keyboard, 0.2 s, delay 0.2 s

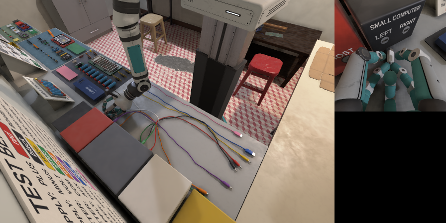R -324 656 482, -76 59 -26, 26 65 71, 22, tips 0 -29 146, 28 -9 147, 5 5 146, 12 -17 93, -7 -4 146. Base. Camera 669, -2 80 60, 100 3 0

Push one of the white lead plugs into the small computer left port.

> r1 w1 x2
